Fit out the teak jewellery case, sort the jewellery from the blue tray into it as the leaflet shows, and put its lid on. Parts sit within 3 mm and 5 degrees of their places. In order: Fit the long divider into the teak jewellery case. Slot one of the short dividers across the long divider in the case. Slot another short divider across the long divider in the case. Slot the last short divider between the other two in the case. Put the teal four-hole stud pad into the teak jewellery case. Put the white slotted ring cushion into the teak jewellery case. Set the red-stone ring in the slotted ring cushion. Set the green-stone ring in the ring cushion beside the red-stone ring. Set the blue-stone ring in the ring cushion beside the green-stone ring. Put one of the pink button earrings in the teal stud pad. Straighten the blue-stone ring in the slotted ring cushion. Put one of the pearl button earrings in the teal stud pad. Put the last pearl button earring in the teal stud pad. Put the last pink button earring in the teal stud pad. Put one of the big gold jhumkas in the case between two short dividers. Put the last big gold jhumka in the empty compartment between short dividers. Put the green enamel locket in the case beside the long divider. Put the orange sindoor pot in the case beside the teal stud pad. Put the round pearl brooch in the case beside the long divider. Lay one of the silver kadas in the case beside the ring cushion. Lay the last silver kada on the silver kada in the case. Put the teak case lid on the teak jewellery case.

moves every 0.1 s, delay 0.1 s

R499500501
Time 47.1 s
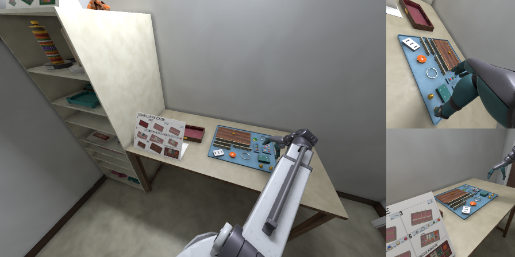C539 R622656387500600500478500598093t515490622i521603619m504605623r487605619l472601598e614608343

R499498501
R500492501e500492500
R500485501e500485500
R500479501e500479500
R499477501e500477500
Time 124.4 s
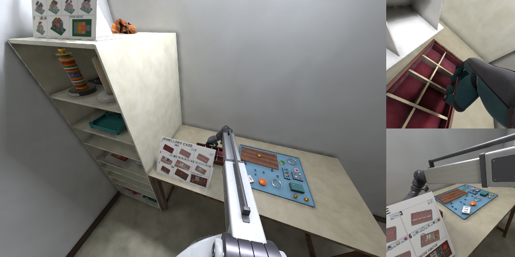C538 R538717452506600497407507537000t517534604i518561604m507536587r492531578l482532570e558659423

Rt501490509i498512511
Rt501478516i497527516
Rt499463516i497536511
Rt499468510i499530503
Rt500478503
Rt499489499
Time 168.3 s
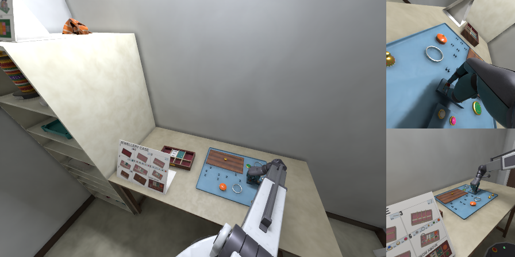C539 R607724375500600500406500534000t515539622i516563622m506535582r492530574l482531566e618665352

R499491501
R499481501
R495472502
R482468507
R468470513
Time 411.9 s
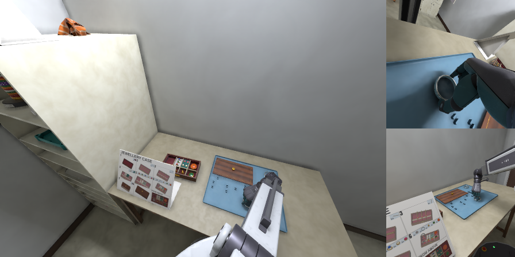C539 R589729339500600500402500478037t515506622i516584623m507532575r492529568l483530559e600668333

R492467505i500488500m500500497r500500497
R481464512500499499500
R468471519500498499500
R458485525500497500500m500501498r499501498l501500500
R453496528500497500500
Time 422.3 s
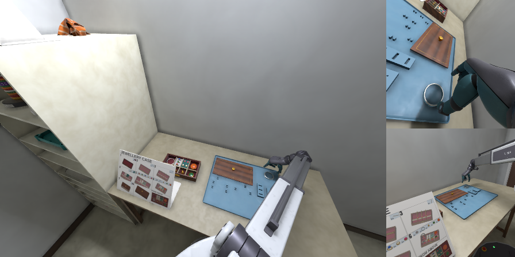C539 R646715390500600500419500559048t515501622i515593622m506536587r492531578l482533571e651658362

R507510500
R502504500
hold
hold
hold
hold
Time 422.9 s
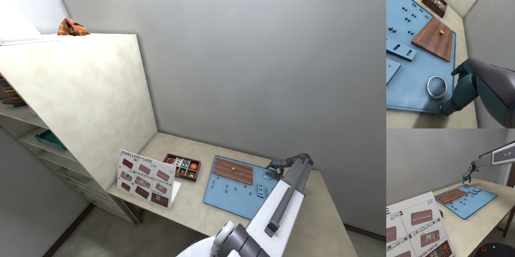C539 R649719389500600500420500560048t515501622i515593622m506536587r492531578l482533571e655662361

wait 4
R498500501
hold
hold
hold
R496503499
R492508496
R492514496
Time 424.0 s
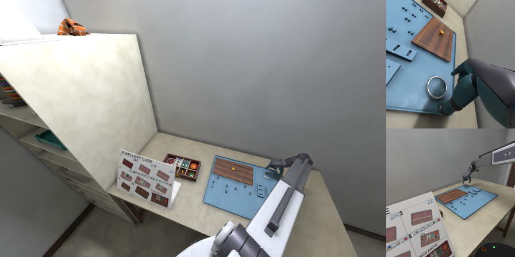C539 R649720389500600500420500560048t515501622i515593622m506536587r492531578l482533571e654662361

R494518497
R497518499
R498515500
R499511501
R499507501
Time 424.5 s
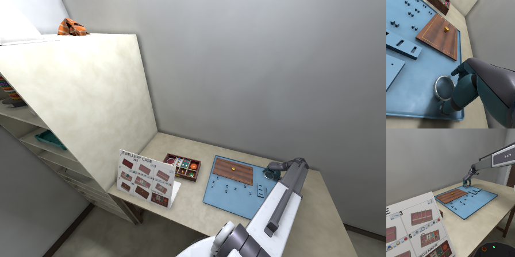C539 R646728388500600500420500560048t515501622i515593622m506536587r492531578l482533571e652670359

hold
hold
hold
Rt500504500i500497501
Rt500505500i500495501
hold
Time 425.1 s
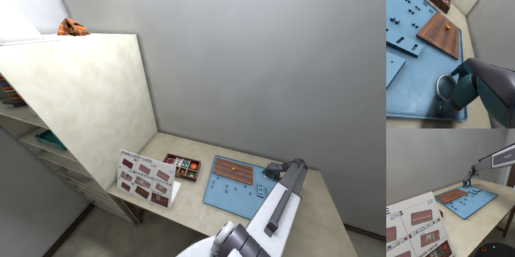C539 R646730388500600500420500560048t515501622i515593622m506536587r492531578l482533571e652671359

Rt500503500i500495501
Rt500502500i500495501
Rt500502500i499500500
Rt500501500i500498500l501500500
Rt500506500i500494501m500499497r500499497l501499498
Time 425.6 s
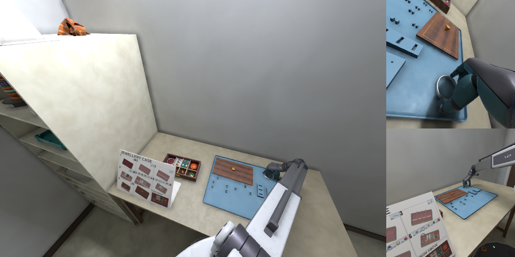C539 R646730388500600500420500560041t515506622i515587622m506536587r492531578l482533571e652671359

Rt500510500i501487501m500498496r500499496l501499496
Rt500511500m500498496r500499496l502499496
Rt500513499i500486501m500498496r500499496l502499496
Rt500514499i500488501m500498496r500499496l502500496
Rm500499496r500499496l501499496
Ri501489500m500499496r500499496l501499496
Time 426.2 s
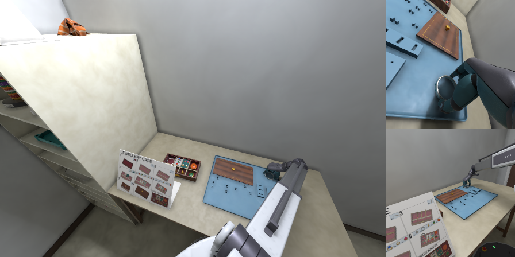C539 R646730388500600500420500560038t515506622i515584623m507534582r492530574l483531565e652671359

Rm500499496r500499496l500499496
R500498501m500499496r500499496
R499494501m500499496r500499496l500500498
R499486501m500499496r500499496l501501498
R498475501
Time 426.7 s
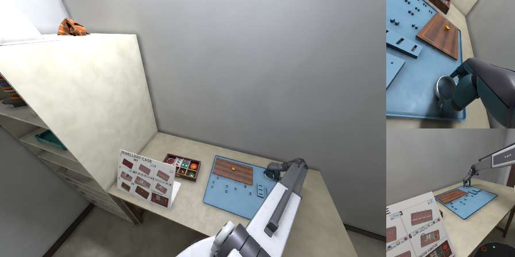C539 R646728388500600500420500560037t515506622i515584623m507532574r492528568l483530559e652670359

R490467502500499500500m500500497r500500497l500501499
R477463504500496500500
R463470506499494500500
R452485508499492500500t501514499m500501498r500501498
R446496510499490500500
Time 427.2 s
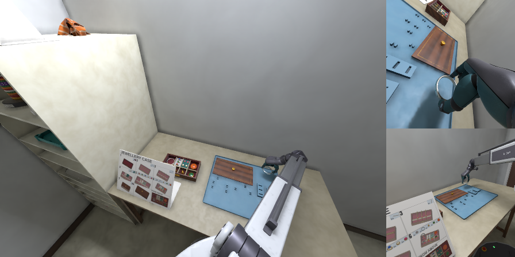C539 R637713389501600500417501556037t515506622i515584623m507532571r492528565l483531557e644656361

R445500510499490499500
R444501510500490499500
R444500510500490500500
R444500510500491500500
R444500510500491500500
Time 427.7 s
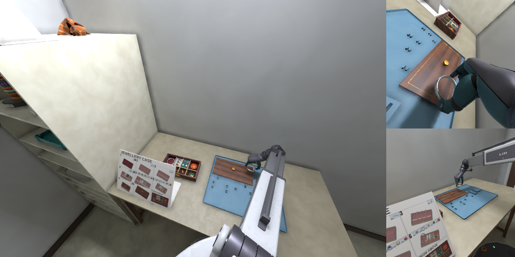C539 R605712395503600499408503539037t515506622i515584623m507532569r492529564l483531557e619655368

R445500510500490500500
R445500510499490500500
R445500510499491500500
R445500510500491500500
R445500510500490500500
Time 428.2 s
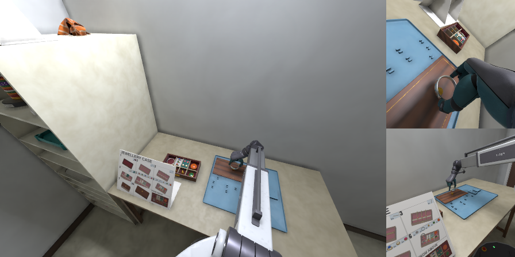C539 R576712400505600499403505522037t515506622i515584623m507532569r492529564l483531557e593654376

R445500510500490500500
R445500510500490500500
R445500509500490500500
R445500509500491500500
R445500510500491500500
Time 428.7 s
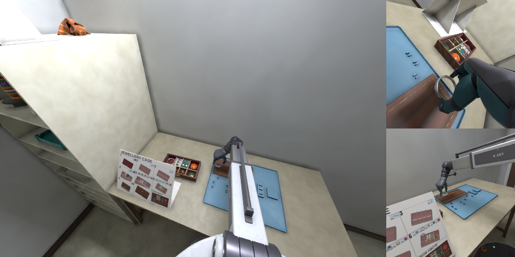C539 R546712405506600499400506503037t515506622i515584623m507532569r492529564l483531557e567654384

R445499510501491500500
R445499510501490500500
R446500510500490500500
R446500510500491501500
R446500510500491501500
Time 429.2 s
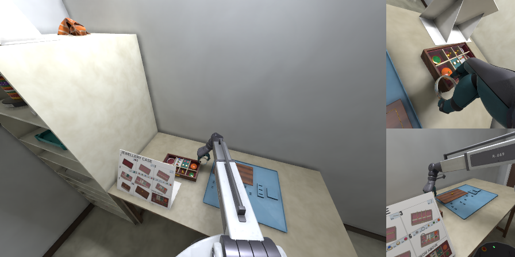C539 R516712410508600501401508485037t515506622i515584623m507532569r492529564l483531557e541653393

R445500509500490500500
R445500509500490500500
R446500510501491500500
R446500510501491500500
R446500509501490500500
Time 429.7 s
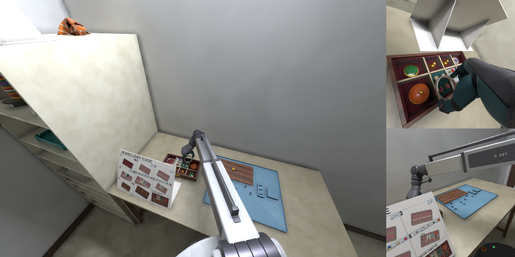C539 R487712415509600503406509468037t515506622i515584623m507532569r492529564l483531557e514654401

R445499510500490500500
R446499510500491500500
R451502508501492500500
R461507506501493500500
R474509505500495501500
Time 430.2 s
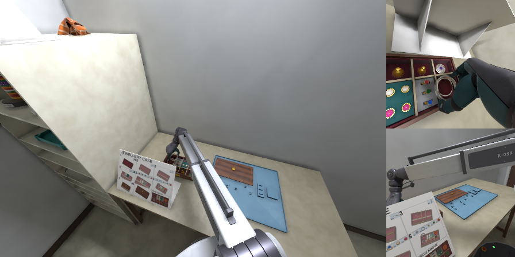C539 R459713420510599505413511452037t515506622i515584623m507532569r492529564l483531557e486654410

R486508503
R495505501500499501500
hold
hold
R501499501
hold
